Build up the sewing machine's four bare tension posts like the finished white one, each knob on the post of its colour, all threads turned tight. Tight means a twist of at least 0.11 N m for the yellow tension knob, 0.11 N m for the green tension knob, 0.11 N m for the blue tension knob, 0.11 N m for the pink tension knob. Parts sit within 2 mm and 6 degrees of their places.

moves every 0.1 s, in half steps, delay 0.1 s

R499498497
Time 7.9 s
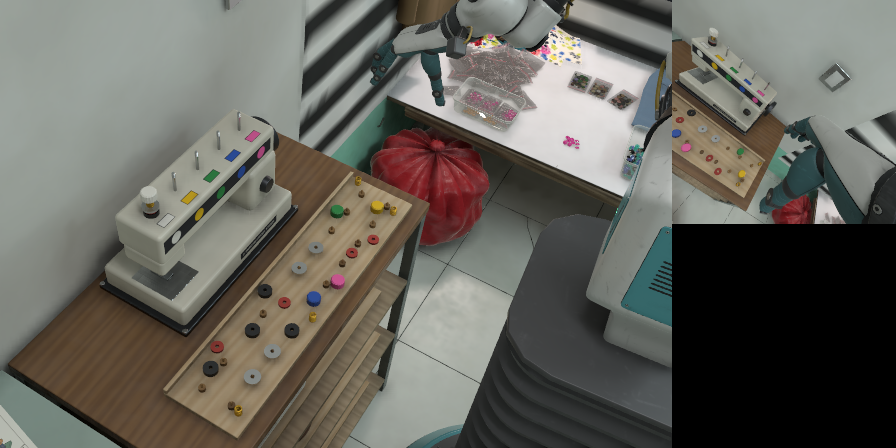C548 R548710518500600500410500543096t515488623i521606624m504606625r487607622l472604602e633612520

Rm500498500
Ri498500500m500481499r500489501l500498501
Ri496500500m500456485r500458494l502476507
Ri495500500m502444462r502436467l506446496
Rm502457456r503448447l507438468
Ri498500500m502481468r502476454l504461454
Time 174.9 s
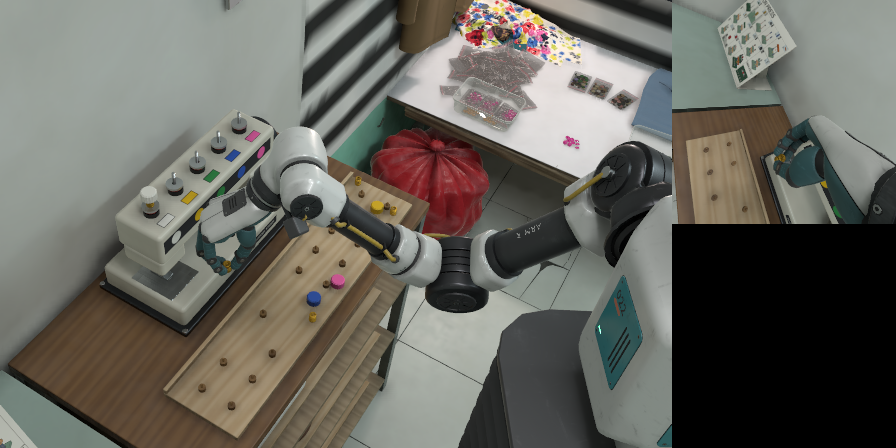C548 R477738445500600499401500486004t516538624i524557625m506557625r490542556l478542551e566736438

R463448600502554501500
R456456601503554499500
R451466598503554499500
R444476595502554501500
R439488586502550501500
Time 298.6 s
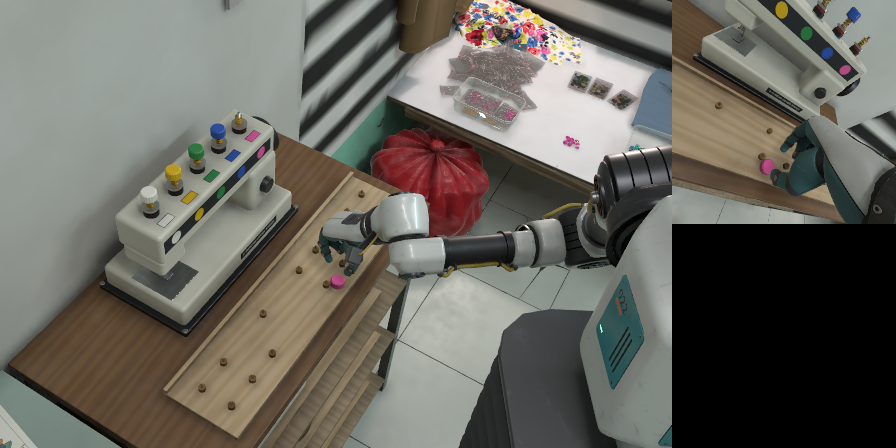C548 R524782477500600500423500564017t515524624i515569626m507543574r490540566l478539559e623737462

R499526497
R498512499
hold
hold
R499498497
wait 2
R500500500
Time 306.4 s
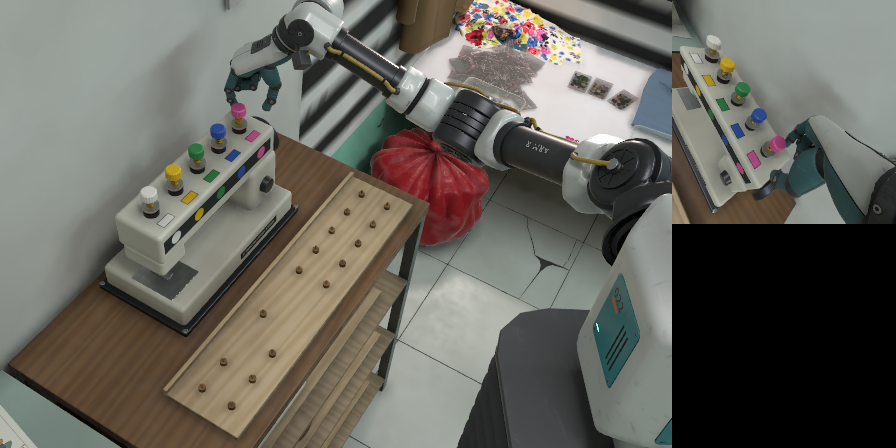C548 R482732529499600500400499505024t515523624i513580626m507544568r490540562l479540556e571702485

R510496455i503486498r500500502l500500502
R488498449i503489498r500500502
R473498466i501498500
R464502488i500502501m500500501l500500501
R468500513i499504502r500500501
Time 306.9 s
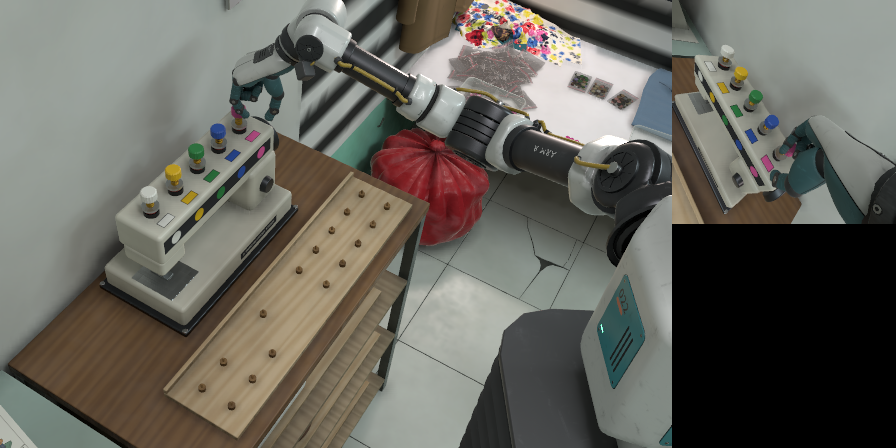C548 R481732521499600500400499504015t515523624i517562623m506544574r490540565l478540558e572705484

R479500527i499507502
R499498536i498509502l501499501
R520498540i498507501
R534498527i498501500
R540496510i498497500
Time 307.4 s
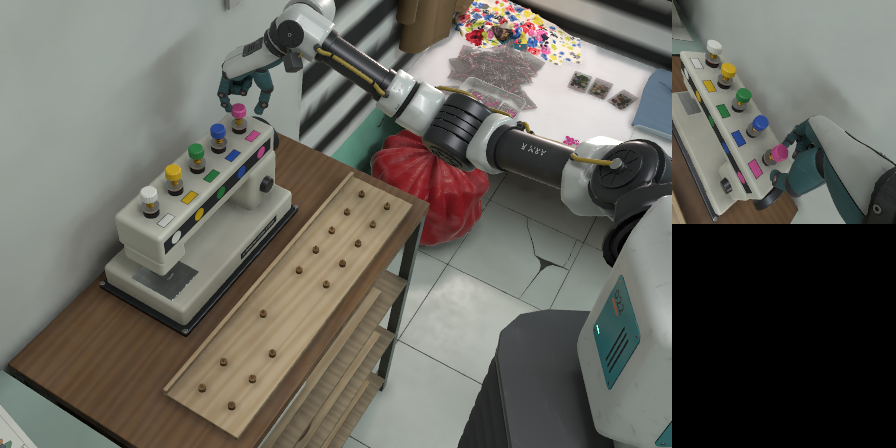C548 R479733527500600499400500504022t515523624i515576626m506544574r490540566l479539560e566702482

R537494485i499493500
R528494467i501491499
R510496455i502488499
R491496448i502486498
R472498458
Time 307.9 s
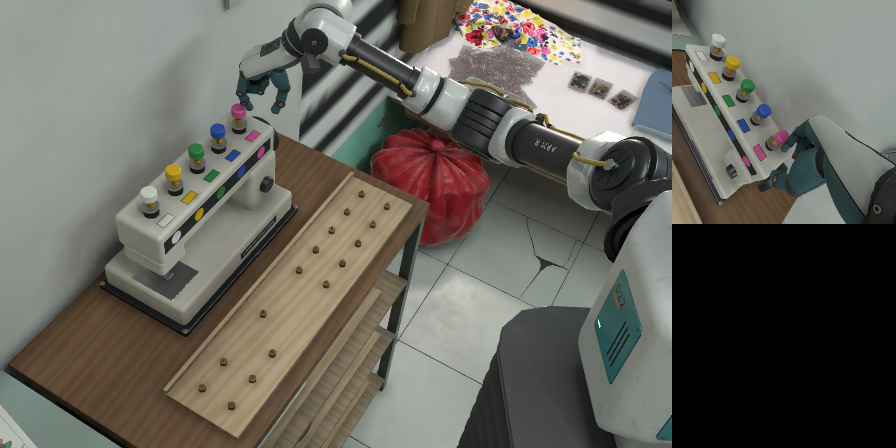C548 R485732526499600500400499506016t515523624i515565624m506543574r490540566l479539560e577704487

R463500485
R467502512i500505501
R476502528i499508502
R498500538i498511503
R516500542i497510502
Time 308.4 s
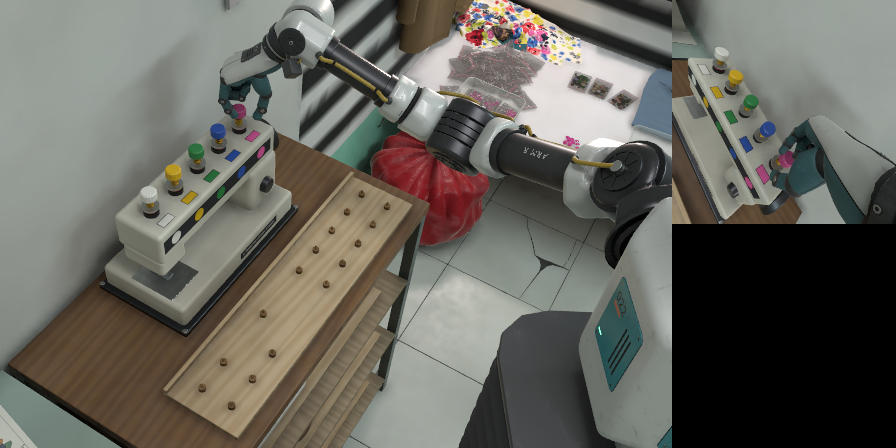C548 R477732523499600499400499503017t515523624i517567625m506544574r490540566l479539560e567704482

R534498529i498503500
R541494508i499498499
R538492484i500496499
R528494467i501493499
R510496455i502489499
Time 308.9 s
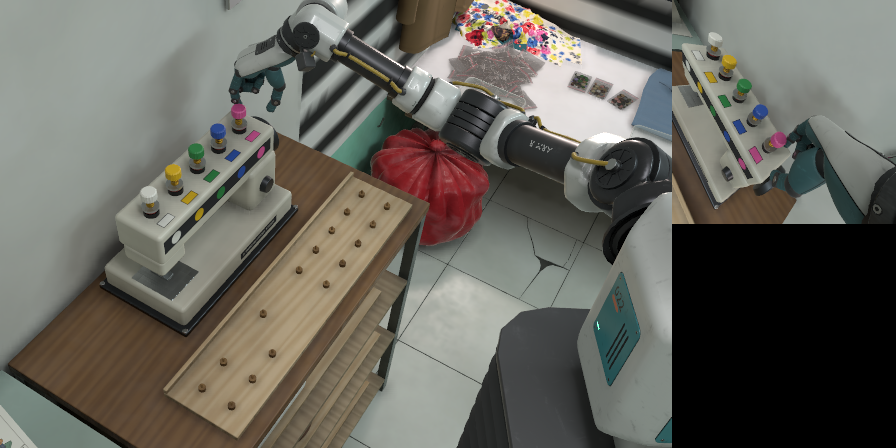C548 R484733529500600500400500505024t515523624i513580626m506544574r490540566l479539560e573703486

R489496447i502488499
R470496457i501496500
R463500485i500503501
R467502512i500505502
R478502529i499508502
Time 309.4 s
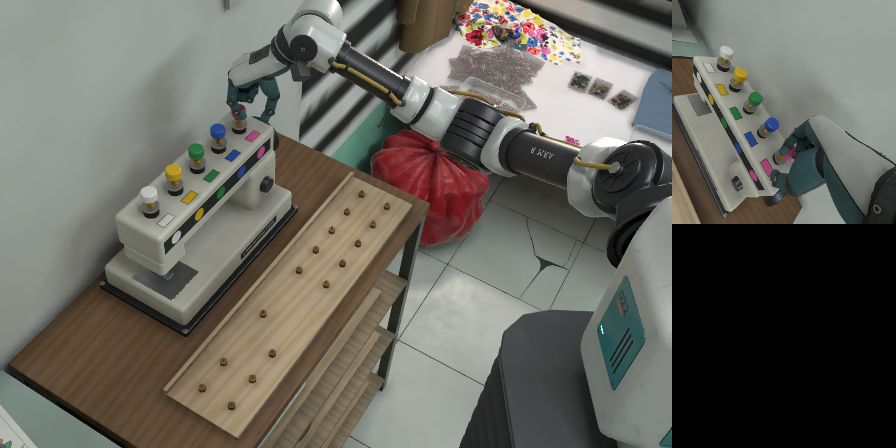C548 R480732521499600500400499504015t515523624i516562624m506543574r490540566l479539560e572705484

R498500538i498510502
R517498541i498508501
R534496527i498501500
R539494507
R533494484i500494499
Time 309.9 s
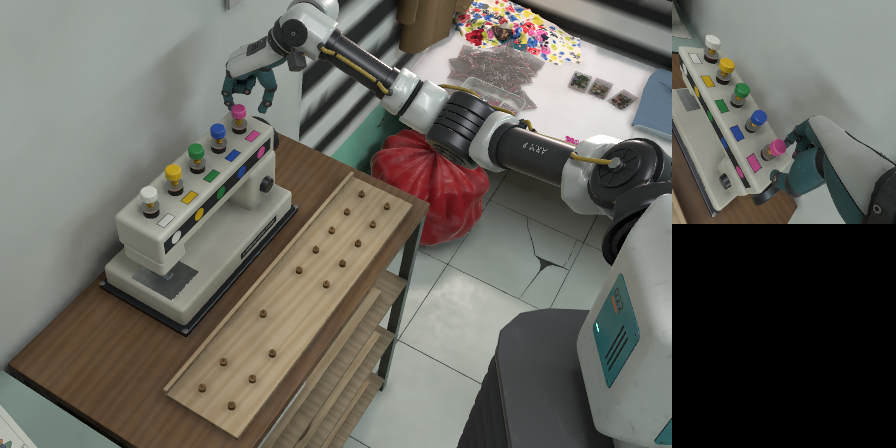C548 R481733528499600499400500504023t515523624i514578626m506544574r490540566l479539560e568702483

R520494465i501492499
R505496446i502488499
R491496430i502486498
R479496433i503484498
R471494440i504481498
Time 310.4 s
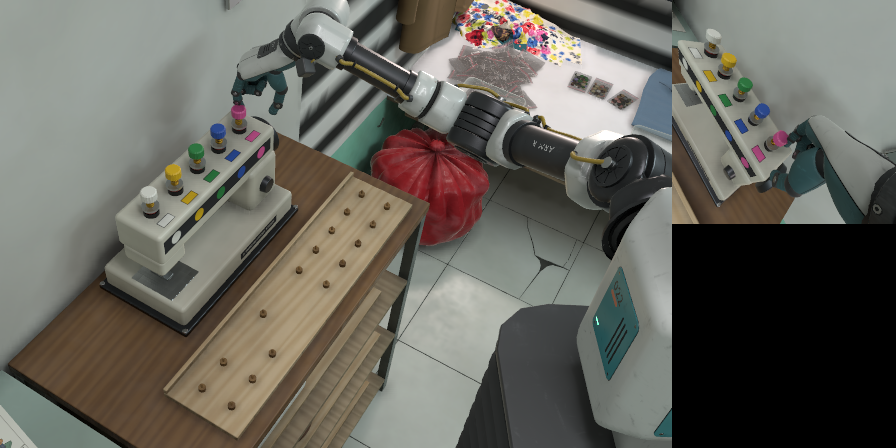C548 R484733527500600502401500510024t515523624i513580626m506544574r490540566l479539560e576705486

R503490486502500501500t500496500i504486498 B500500500
R510490485i504486498
Ri505478497
Ri504473497
Ri503471496
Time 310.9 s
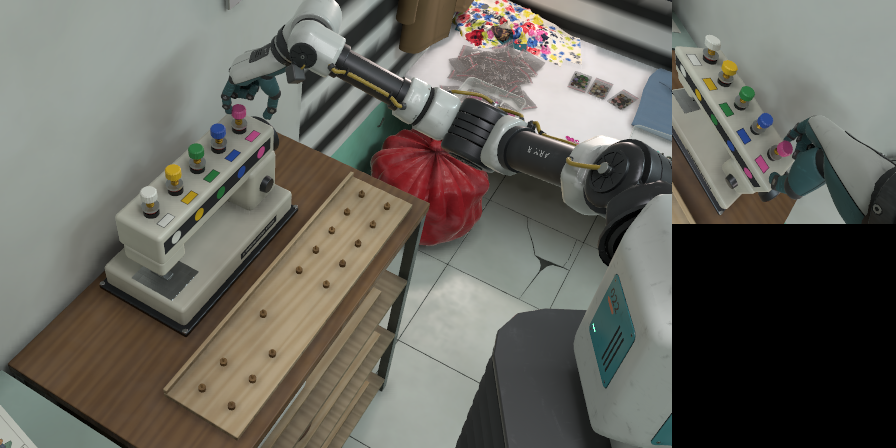C548 R481733523500600503401499510031t515519624i517586626m506544574r490540566l479539560e575706485

Ri501470495
R514494512501498498500i498493499
R509494509497492496500t500505500i497493500m500500499r500500499l500500499
R506488505496490498500t501511498i497487499m500500497r500500497l500500497
R503476499t501516497i498478499
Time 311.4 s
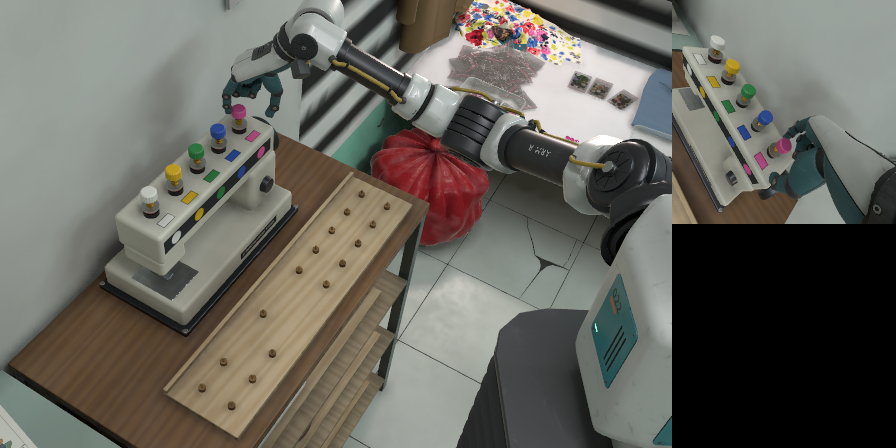C548 R482733525500600501400500506032t515521624i517592625m506544574r490540566l479539559e574705485

R503464499500498500500m500500497r500500497l501500497
R502458501m500500497r500500497l501501497
R500466504t500504499i501481498m500500497r500500497
R489478508t500504499i501487498m500500497r500500497l500500498
R482488509t499486503i499502501m500500505r499501504l500499504
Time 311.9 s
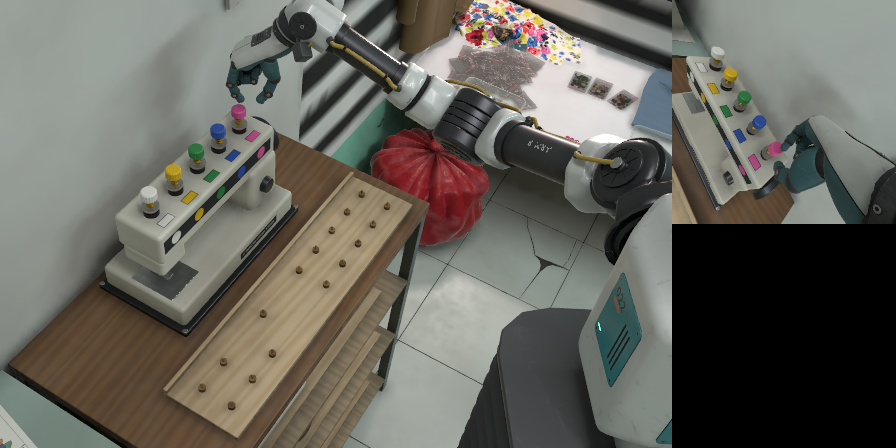C548 R482726526500600500400500504005t516536621i516569624m506544569r490540561l479540555e570702485

R480498508
R488502505l500500504
R495506502r500500502l500500502
R503508499
R505514498
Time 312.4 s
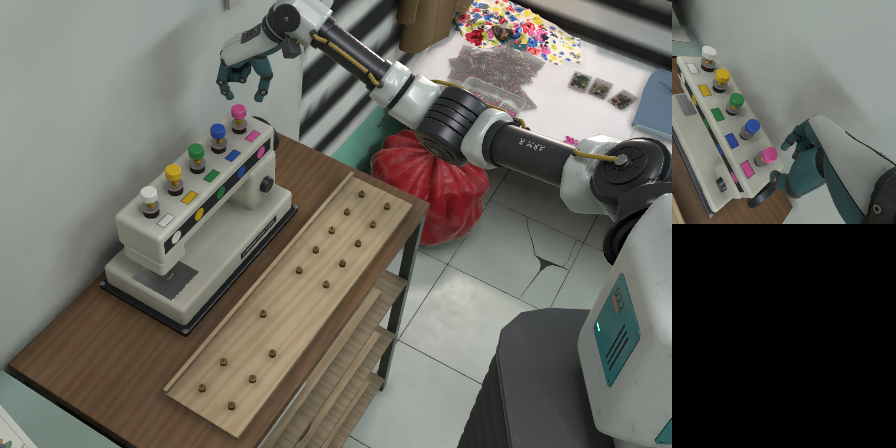C548 R478727528501600500400501504021t515522624i515572625m506543574r490541566l479539559e563699481

R505520498
R504520497
R502518496t500501500
R502512496t501506499i501494499m500500499r500500499l500500499
R502506496t501512498i501488498m500500497r500500497l500500498
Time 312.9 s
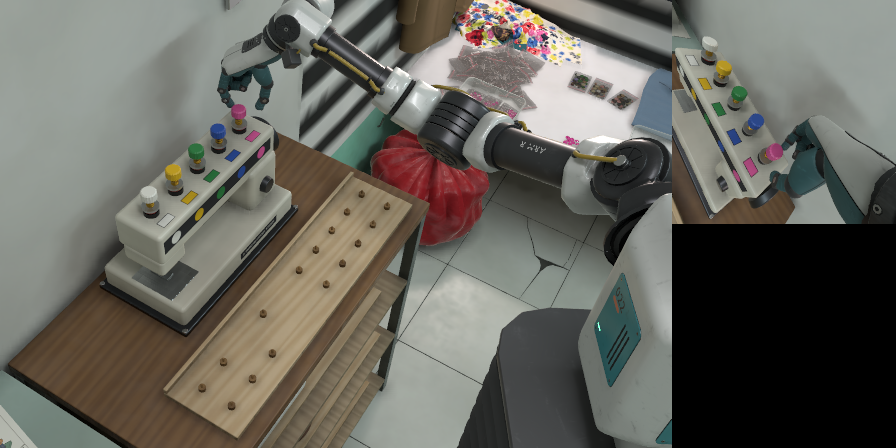C548 R478732528501600500400501504021t515522624i515573625m506544574r490540566l479539559e564701481

Rt501517496i502483496l501500497
R505498496t501513497m500500497r500500497l501501497
Rt500509498i502486497m500500497r500500497
Rt500501500i502490498m500500497r500500497l501501498
Rt500503500i502487497m500500497r500500497l500500498
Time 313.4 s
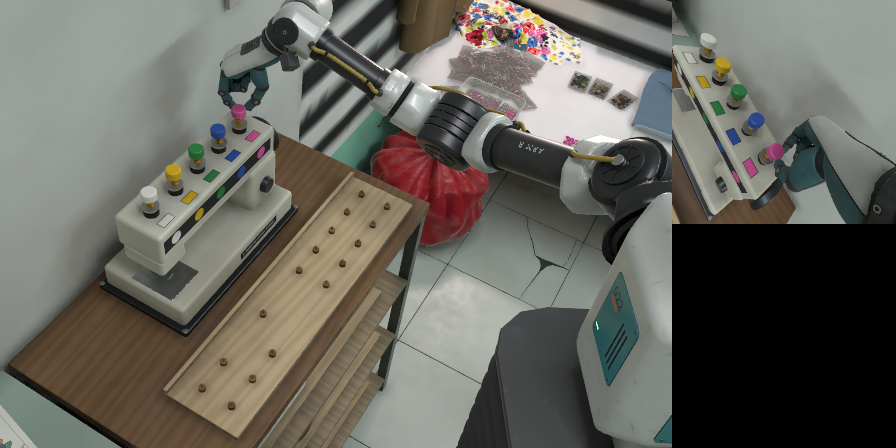C548 R477733529500600500400500504001t516539621i515565624m506543569r490540562l479540556e564701481

Rt500503499m500500497l500500498
Rt500506499i502484496m500500497r500501497l500500498
Rm500500497l500501498
Rm500501498r500501498
Rt501505498i503484495m500501498r500501498l500501499
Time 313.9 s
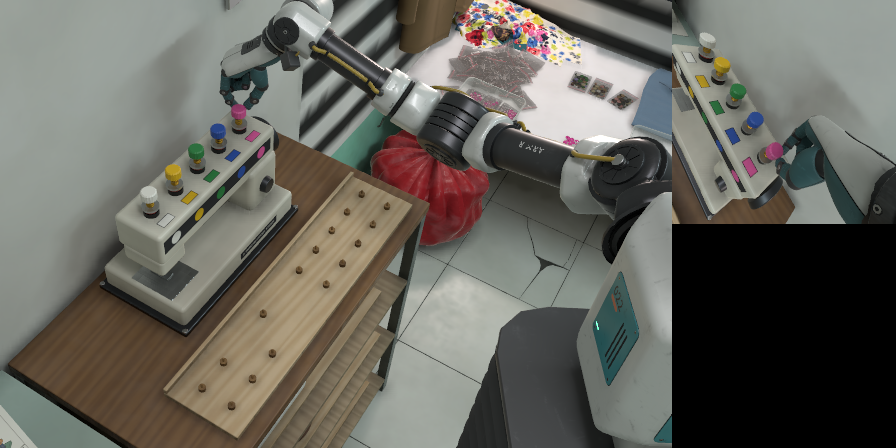C548 R478733529500600501400500505000t516542621i515563625m506543564r490541558l479540552e564701481

Rt501506498i503483494m500501499l500501499
R506496489498506499500t502514493i505474489r500501499
R506496489498514499500t502517492i505472488
R503496486499526502500t503515493i505475489r499501499
R501494485499536502500
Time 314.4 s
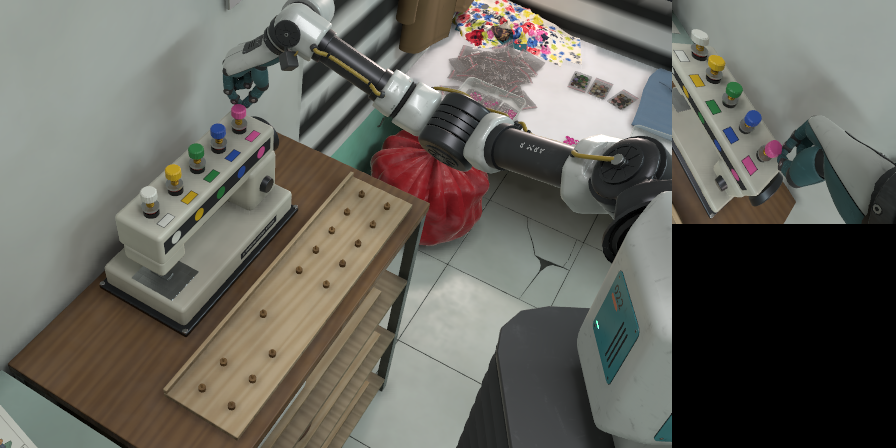C548 R478733529501600500401501514000t516547619i516555623m506544563r490542556l478541551e565703481

R500496487500544500500t499486506i499505503m500499505r500499504l501499504
R499496488500546500500i499502502m500499511r500498510l501498509
R498496490500546500500i500500502
R498496490499546502500i501496500r500499506l500499505
R499498493500546500500i501494500
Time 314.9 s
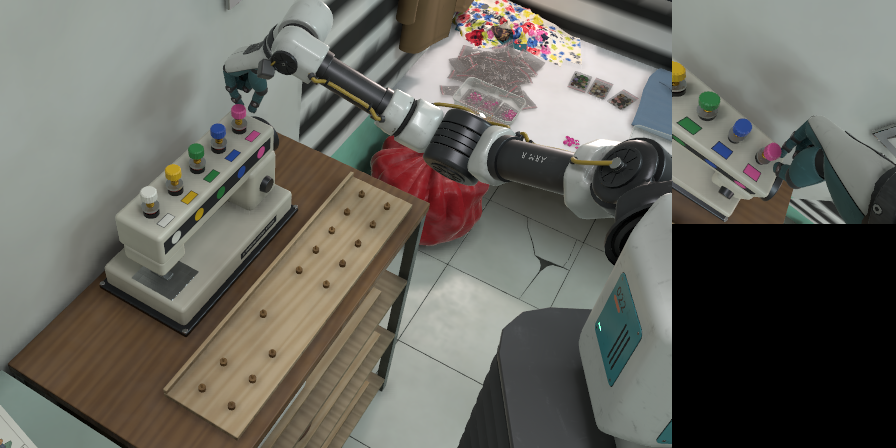C548 R478733528500600500413500549002t515534625i516558626m506543573r490541566l479539560e566708478

R501498494500542500500i501493500m500500501
R501498494t501515496i502486495m500500499r500500499l500500499
R501498494500510500500t503526490i505475488m500500497r500500497l501500497
Rt504532485i507468481
Rt504526487i506472483m500500497r500500497
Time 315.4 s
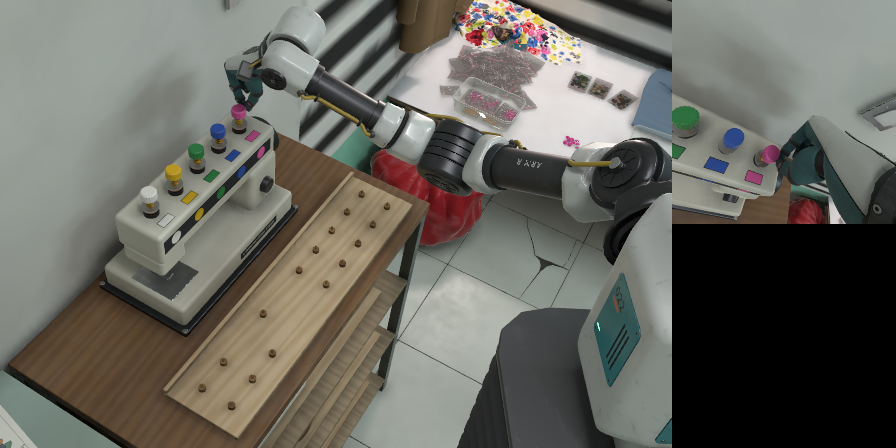C548 R478734529501600500423500564000t514544622i517551625m506543572r490540564l479539558e564710475

R500494491t505524488m500500497r500500497l501500497
R502496496500500500500i506473484m500500497
R502496496m500500497r500500497
Ri506472484m500500497r500500497l500500498
Rm500500497l500500498
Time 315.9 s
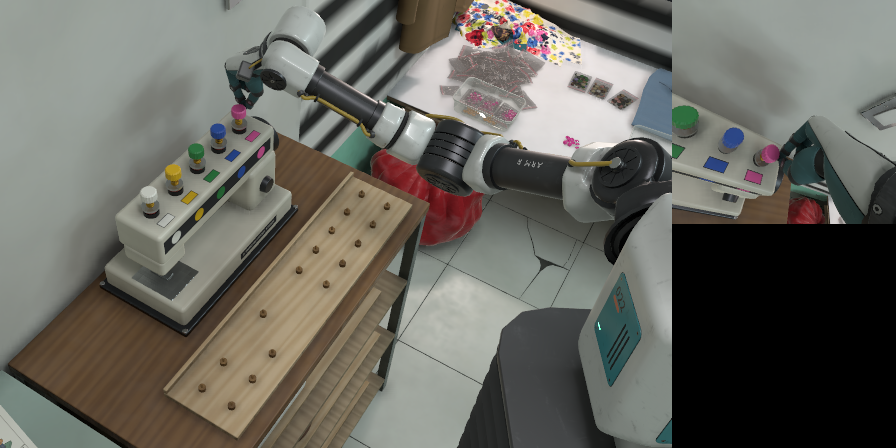C548 R479733529501600501424500565000t511546621i517551624m506544568r490540560l479539555e564710475

Rm500500497r500501497l500501498
Ri506472484
Rt506512494i503483491m500500501r500500501l500500501
Rt504491500i500505499m500498504r500498503l500500503
Rt504476502i499520501m500500506r500500505l500499503
Rt502475503i498522502m500500506r500500505l500499506
